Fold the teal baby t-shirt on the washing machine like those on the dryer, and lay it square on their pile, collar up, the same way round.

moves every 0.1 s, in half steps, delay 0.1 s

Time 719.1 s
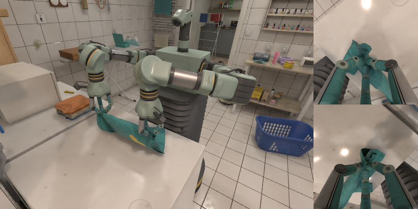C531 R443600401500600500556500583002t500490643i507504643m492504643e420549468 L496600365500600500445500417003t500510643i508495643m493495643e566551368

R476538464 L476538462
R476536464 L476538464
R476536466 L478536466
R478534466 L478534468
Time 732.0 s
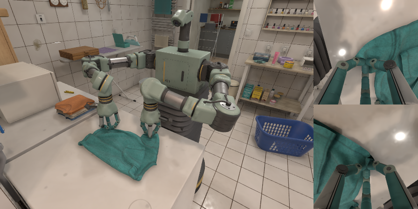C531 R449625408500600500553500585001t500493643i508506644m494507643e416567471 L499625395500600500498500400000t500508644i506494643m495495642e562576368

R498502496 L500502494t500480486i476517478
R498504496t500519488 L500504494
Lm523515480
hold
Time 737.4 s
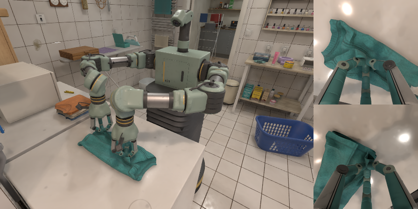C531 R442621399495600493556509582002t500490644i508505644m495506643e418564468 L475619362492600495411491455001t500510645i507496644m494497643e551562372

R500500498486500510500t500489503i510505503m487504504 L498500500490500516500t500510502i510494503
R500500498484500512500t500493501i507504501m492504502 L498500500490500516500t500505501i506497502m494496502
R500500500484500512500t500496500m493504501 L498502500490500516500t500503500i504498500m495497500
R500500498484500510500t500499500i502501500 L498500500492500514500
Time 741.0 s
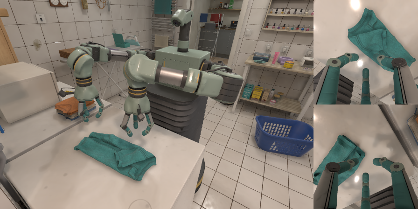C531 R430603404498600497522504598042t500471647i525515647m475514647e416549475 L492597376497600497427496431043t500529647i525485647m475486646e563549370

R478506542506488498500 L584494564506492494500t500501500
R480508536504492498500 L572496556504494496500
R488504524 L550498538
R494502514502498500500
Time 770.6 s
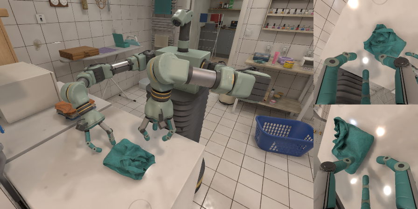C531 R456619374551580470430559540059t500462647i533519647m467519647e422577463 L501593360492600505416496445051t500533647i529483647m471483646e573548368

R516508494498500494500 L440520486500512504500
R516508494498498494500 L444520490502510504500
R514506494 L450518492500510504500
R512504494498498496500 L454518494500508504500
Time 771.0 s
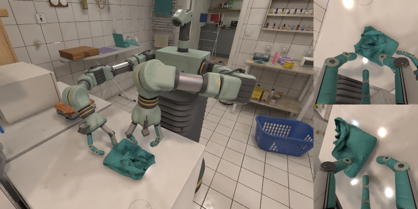C531 R458621373554578469432562539059t500462647i533519647m467519647e423579462 L492597358491599506413495451051t500533647i529483647m471483646e565550369

R512500496 L460518496500508504500
R510500498498500496500 L466516496500506504500
R510498498 L472512498500506504500
L478510500
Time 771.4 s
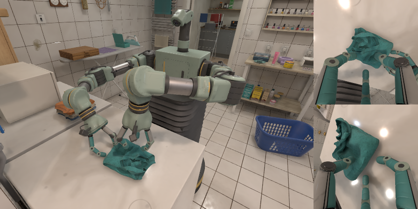C531 R460621372556577469433564538059t500462647i533519647m467519647e423580461 L485600357489599507411494454051t500533647i529483647m471483646e559552370

R506498500 L486506502500504502500
hold
hold
L500498502
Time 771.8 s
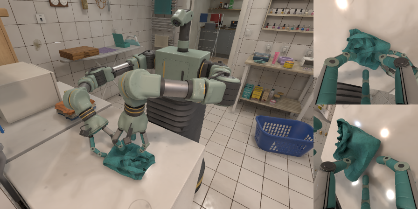C531 R460621372556577469433564537059t500462647i533519647m467518647e424581461 L483601356488599507410493456051t500533647i529483647m471483646e557553370

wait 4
L504498502
R504498502
Rm500501500
hold
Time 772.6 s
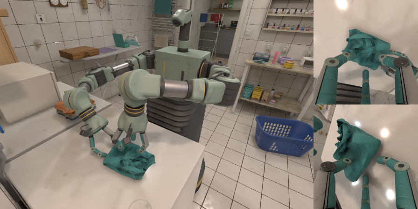C531 R461621372556577469433564538059t500462647i533519647m468519647e424581461 L483601356488599507410493456051t500533647i529483647m471483646e557553370

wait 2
R504500500i500501500
R504500500498498500500t500501500i499500500m501499500
Rt500505499i495497499m506497499
R506502500t500509498i490494497m510494497
Rt500515496i483490494m517490494
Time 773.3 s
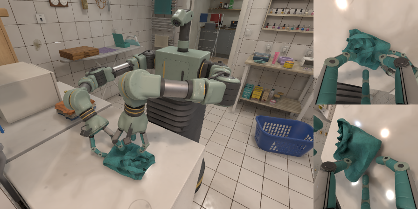C531 R461622371556576469433564536045t500469646i526515645m474515645e424581460 L483602356488599507410493456051t500533647i529483647m471483646e558553370

R506500500t500513496i484491494m516491494
Rt500510498i489494497m511494497 L502496502
R506498500t500494503i507504504m493504504
Ri511506506m489507506
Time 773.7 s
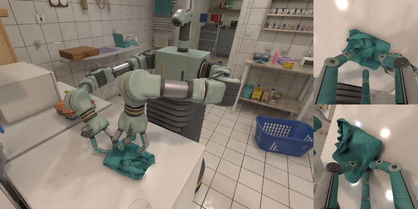C531 R462622371556576469433565536021t500479644i515509642m485508642e424581460 L483601356488599507410493456051t500533647i529483647m471483646e558553370

R506500500t500494503i509505505m491505505
Rm496502502
R506500500t500503500i498499500m501499500
R506500500t500507498i491495497m509495497
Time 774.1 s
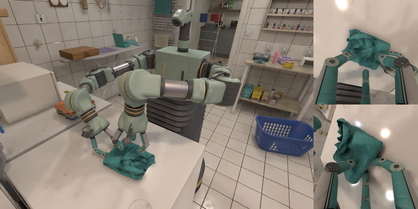C531 R462622371556576469433565536037t500473646i523513646m477513646e424581460 L483601356488599507410493456051t500533647i529483647m471483646e558553370

R506500500t500514495i481490492m519490492
R506500500t500521490i473485484m527485484
Rt500521490i475486484m525486484
R506500500t500513494i486491491m515491491
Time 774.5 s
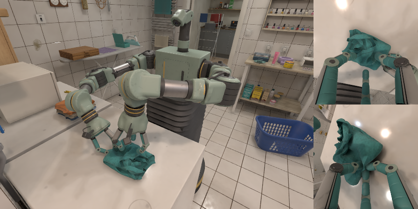C531 R463623370556576469433565536002t500487641i507504639m494504639e425582460 L483601356488599507410493456051t500533647i529483647m471483646e558553370

Rt500510496i488493494m512493494
Rt500510496
R504498500t500513494i485491491m515491491
R506500500t500514493
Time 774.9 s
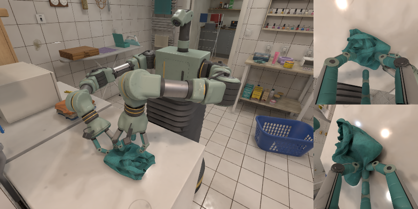C531 R463623370556576469433565536002t500487643i507504641m494503641e425582459 L483601356488599507410493456051t500533647i529483647m471483646e558553370

Rt500516492i483490488m517490488
R506500500t500517491i482490487m518490487
Rt500519490i480489485m520489485
R506500500t500520488i479488483m522487483
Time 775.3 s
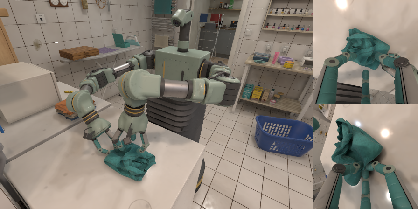C531 R464623370556576469433565536001t500488644i506504642m494504642e425582459 L483601356488599507410493456051t500533647i529483647m471483646e558553370

Rt500520488i478487482m522487482
R506498500t500520487
R506498500m522486481
hold
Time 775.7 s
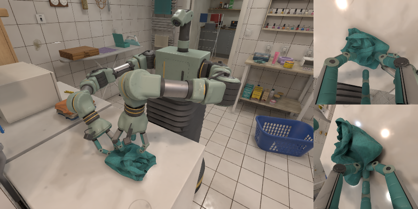C531 R464623369556576469433565536001t500488644i506504642m494504642e426582459 L483601356488599507410493456051t500533647i529483647m471483646e558553370

hold
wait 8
L500502504
L500508506500498498500
L498516508
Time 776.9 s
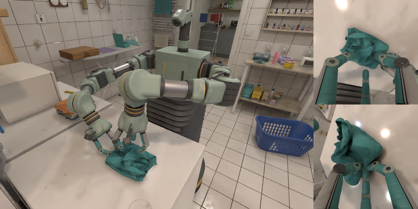C531 R465623369556576469433565536001t500488644i506504642m494504642e426582458 L483602356488599507410493456051t500533647i529483647m471483646e557553370

L496522508498498496500t500499500i499501500m501500500
L494528508498498496500i499500500
L492532510498496496500
L494538510498496496500
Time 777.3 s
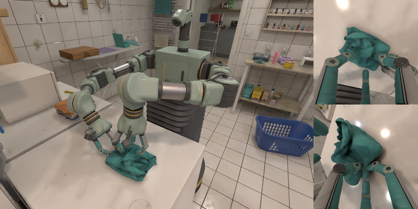C531 R465623369556576469433565536001t500488644i506504642m494504642e426582458 L482606357490599506411494455049t500532647i528483647m472483646e556555371

L494540508498496496500t500499500i499501500
L496542506i500501500m500501500
L498540506498496496500
L500540506
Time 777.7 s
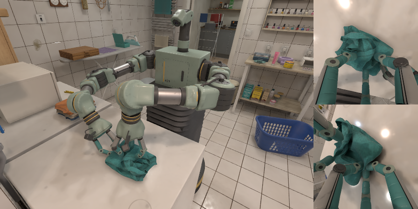C531 R464623369556576469433565536001t500488644i506504642m494504642e426582458 L481612358492600506412496453048t500532647i528484647m472484646e554559371

L500536506498496496500
L500530504
L500524504498498498500
L502514502
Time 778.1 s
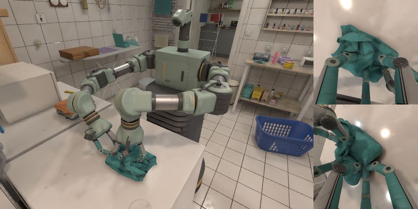C531 R464623369556576469433565536001t500488644i506504642m494504642e426582458 L481618358494600505413497452048t500531647i528484647m472484646e553561371

L502506502t500501500
hold
hold
hold
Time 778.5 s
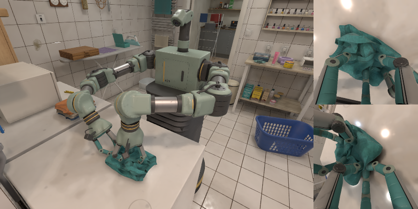C531 R464623369556576469433565536001t500488644i506504642m494504642e426582458 L481619358494600504413497451049t500532647i528484647m472484646e553562371

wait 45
L502498502
L504500500t500501500i501499500m500499500
L506500500
L508500498t500502500m499499500
L508500498t500501500i501499500
L510500496t500502500i502499500m498499500
L512502496
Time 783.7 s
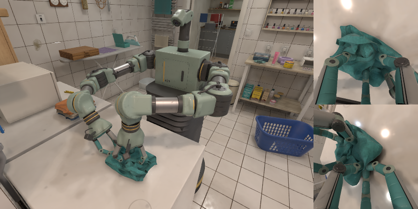C531 R464623369556576469433565536001t500488644i506504642m494504642e426582458 L482620358494600504413497451052t500534647i529483647m471483646e554562370

L516502494t500502500i502499500m498499500
L518502494t500502500
L520500492t500503500i502499500m498498500
L520500492i502499500
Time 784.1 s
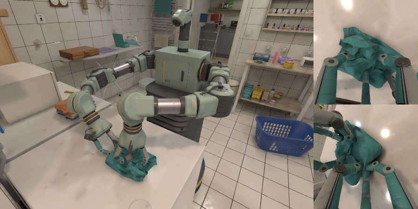C531 R465623369556576469433565536001t500488644i506504642m494504642e426582458 L484620357494600504413497451056t500536647i531482647m469482646e557563369

L522500490t500503500i502498500m498498500
L522500488i502499500m498499500
L524500488t500503500i502499500m497498500
L522500490
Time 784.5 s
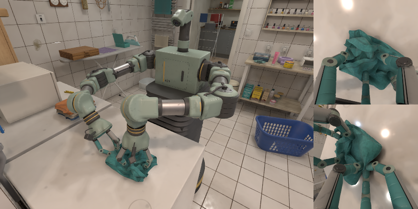C531 R465623369556576469433565536001t500488644i506504642m494504642e426582458 L486620355494600504413497451061t500539647i533481647m467481646e559563369

L522498490t500502500m498498500
L518498492
L516498494
hold
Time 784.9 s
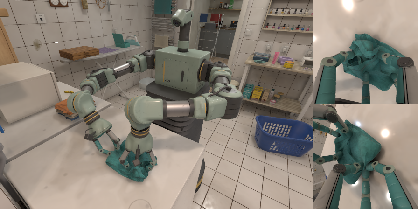C531 R465623369556576469433565536001t500488644i506504642m494504642e426582458 L489621353494600504413497451065t500541647i534481647m464480646e562563368

hold
L504498500m501499501
R502496502 Lt500499500
Lm502499500
hold
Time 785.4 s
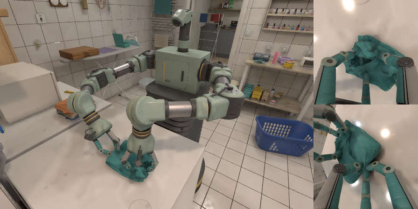C531 R465623369556576469433565536001t500488644i506504642m494504642e426582458 L490621353494600504413497451064t500540647i534481647m465480647e563563368

hold
Lm502499500
Lt500499500
L504498500t500500499i501499500m501499500
L508498498
L512498494t500501500i502499500m499499500
L514498494t500501500
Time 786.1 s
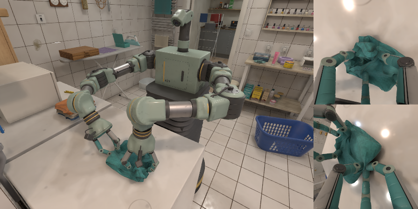C531 R465623369556576469433565536001t500488644i506504642m494504642e426582458 L491621352494600504413497451065t500541646i535480647m465479647e563563367

L516498492t500502501i502499500m498499500
L516498492
L516498492t500503501m498499500
L516498492
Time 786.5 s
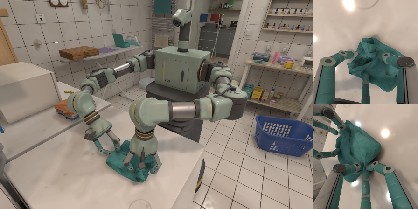C531 R465623369556576469433565536001t500488644i506504642m494504642e426582458 L493621351494600504413497451069t500542647i536479647m463479647e565563367

L516498492t500503500i501499500m498498500
L516498492498500500500
L516498492t500502499i502499500m499497499
L516498492
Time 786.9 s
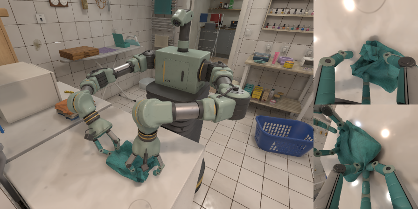C531 R465623369556576469433565536001t500488644i506504642m494504642e426582458 L495621349494600504413497451073t500545647i537478647m460479647e567563367

L516498492i502499500m500497500e502508498
L516498492t500499500m501497500e502510498
L516496492m502498500
L514494494m502501500
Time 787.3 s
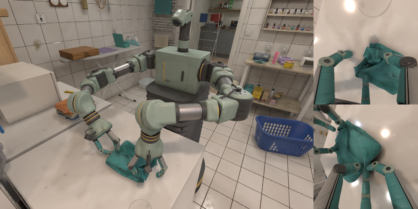C531 R465623369556576469433565536001t500488644i506504642m494504642e426582458 L498621347494600503413497451075t500545646i539478647m460476646e569563366

L514490496500498498500
L516484498
L520478500498496498500
L526470502498496498500
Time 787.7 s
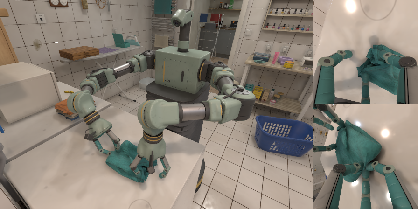C531 R465623369556576469433565536001t500488644i506504642m494504642e426582458 L500619347495600503413497450074t500545646i539478647m461477646e571562366

L532462504498494498500
L538452508
L544446514498494498500
L552438520498494496500
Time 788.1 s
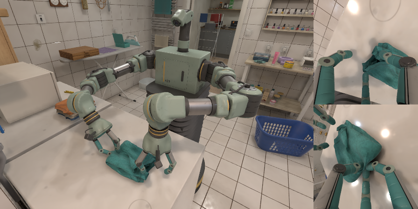C531 R465623369556576469433565536001t500488644i506504642m494504642e426582458 L505613347496600502415497448074t500545646i539478647m461477646e576558366

L558436528498494496500
L562432534498494496500
L566432540500494496500
L568434546500494496500
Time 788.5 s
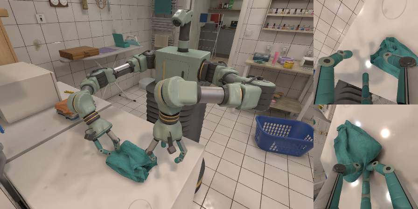C531 R465623369556576469433565536001t500488644i506504642m494504642e426582458 L514603351498600501416498445074t500545646i539478647m461477646e585552366

L570438550500494498500
L570446552498494498500
L566454554
L560462552498496496500
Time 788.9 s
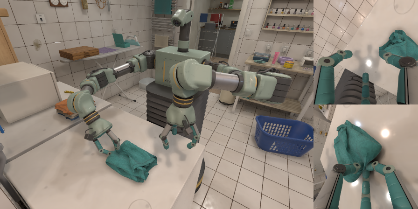C531 R465623369556576469433565536001t500488644i506504642m494504642e426582458 L526594360498600500418499443074t500545646i539478647m461477646e595547368

L554468548
L544476542500496496500
L534482534
hold
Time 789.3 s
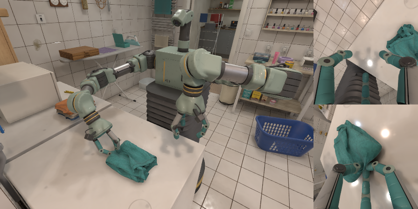C531 R465623369556576469433565536001t500488644i506504642m494504642e426582458 L533591366500600499419500441074t500545646i539478647m461477646e602545369

L510494512
L504496506
hold
hold
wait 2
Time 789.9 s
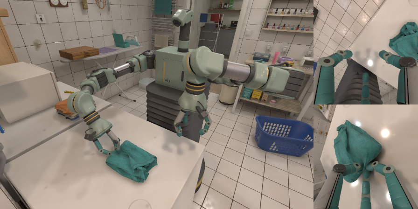C531 R465623369556576469433565536001t500488644i506504642m494504642e426582458 L534590367500600500419500441074t500545646i539478647m461477646e603545370

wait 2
R500492504502500500500
R498486504502502502500 L498498504
R498480506504502504500
R498476506
R496470508504500506500
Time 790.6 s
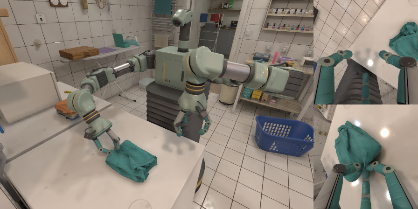C531 R464621369555578470432563538001t500488644i506504642m494504642e426580458 L534591367500600500419500441074t500545646i539478647m461477646e602545370

R496466508504500506500 L500496502
R494462510504500508500
R496460510504500510500
R494456510506500510500
